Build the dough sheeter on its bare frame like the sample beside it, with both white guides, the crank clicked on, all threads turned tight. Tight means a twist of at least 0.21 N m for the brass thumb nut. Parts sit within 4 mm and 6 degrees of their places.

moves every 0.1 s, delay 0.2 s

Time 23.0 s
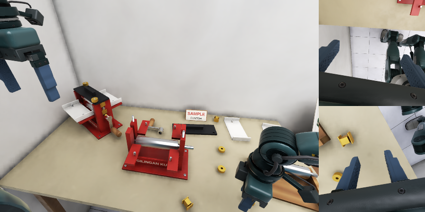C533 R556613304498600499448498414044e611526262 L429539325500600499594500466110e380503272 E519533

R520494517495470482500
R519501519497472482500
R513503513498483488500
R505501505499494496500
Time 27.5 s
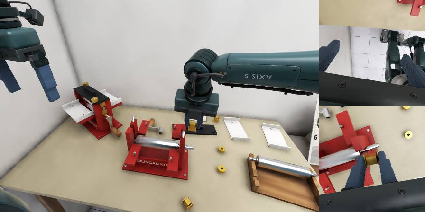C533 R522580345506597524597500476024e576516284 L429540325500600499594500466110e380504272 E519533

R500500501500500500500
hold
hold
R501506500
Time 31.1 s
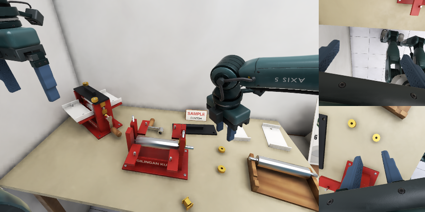C533 R551584337524597508530501405035e586512278 L429539325500600499594500466110e380504272 E519533

R538513479500550500500
R536513479500550500500e519504489
R534513480500550501500e520504487
R533513480500550501500e521504485
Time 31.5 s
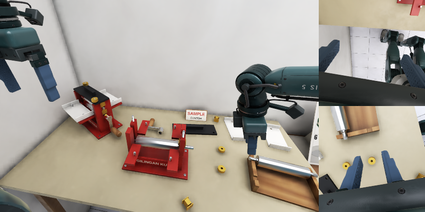C533 R567589328523597490459501409035e594514274 L429539325500600499594500466110e380504272 E519533

R533513480500549500500
R533513480500549500500
R533514480500550500500e529516477
R533514480500550500500
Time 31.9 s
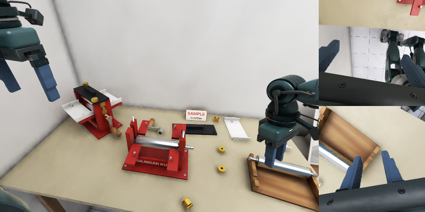C533 R582595319510597477409500460035e603516267 L429539325500600499594500466110e380504272 E519533

R533514480500550500500e528515470
R534514480500550500500e528517465
R535514479500549501500
R538514479500549501500e524518459
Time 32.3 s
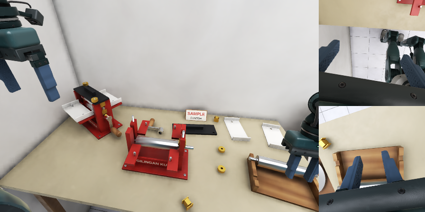C533 R596601311492597476405500532035e615522256 L429539325500600499594500466110e380504272 E519533

R540514478500550500500e521517457
R543515476499550500500
R546515474500549500500e515517454
R544513476500542500500e510515457
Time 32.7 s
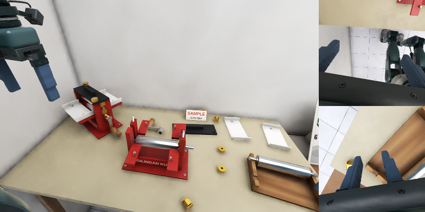C533 R612606302477597488451500587035e625529239 L429539325500600499594500466110e380503272 E519533

R536509480500531500500
R522504488500519500500
R510501495
hold
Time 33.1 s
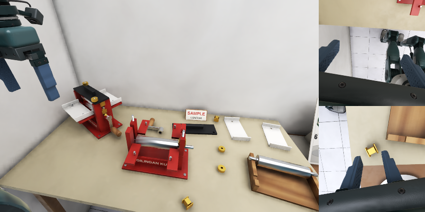C533 R629611292474596501504500600035e630535222 L429539325500600499594500466110e380503272 E519533

hold
hold
R492518502499501500509
R485536503
R488540502500501500500
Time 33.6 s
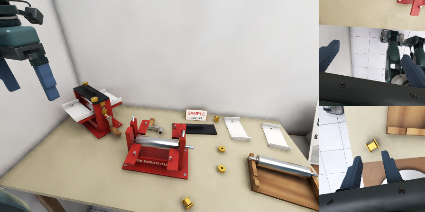C533 R630611292474597502507500600035e630535219 L429539325500600499594500466110e380503272 E519533

R496530501
R499517500
hold
hold
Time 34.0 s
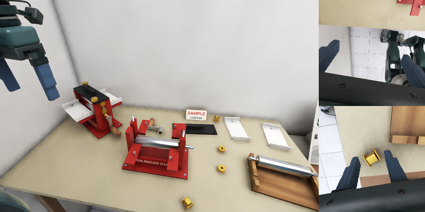C533 R626625292474597502509500600044e630539224 L429539325500600499594500466110e380503272 E519533

hold
R501500500500500500460
R501500500500500500460
R500500500500500500460
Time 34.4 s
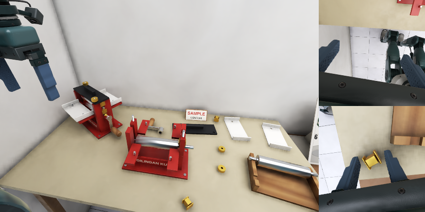C533 R626627292474597502509500600044e630540224 L429539325500600499594500466110e380503272 E519533

hold
hold
hold
R500498500
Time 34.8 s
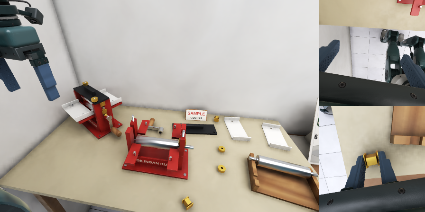C533 R626627292474597502509500600024e630540224 L429539325500600499594500466110e380503272 E519533

R500488500
R500476500
R500465500
R500460500
R500465500
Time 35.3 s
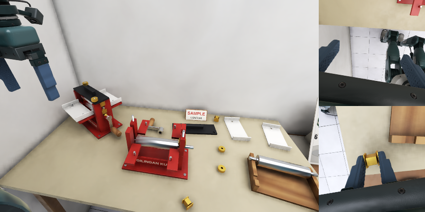C533 R626620292474597502509500600024e630538222 L429539325500600499594500466110e380503272 E519533

R499475500
R499487500
hold
hold
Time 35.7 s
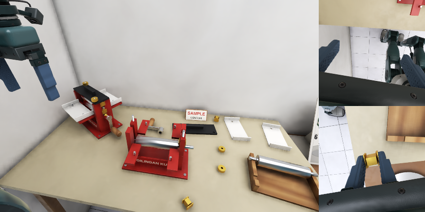C533 R626607292474597502509500600024e630535218 L429539325500600499594500466110e380503272 E519533

hold
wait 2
B500500504
B500500516
B500500534
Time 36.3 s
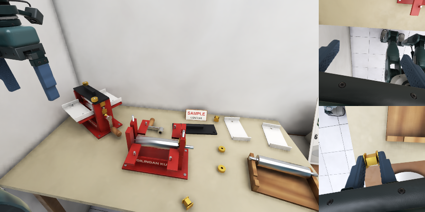C533 R626607292474597502509500600024e630535218 L429539325500600499594500466110e380503272 E519533

B500500550
B500500561
B500500567
B500500567
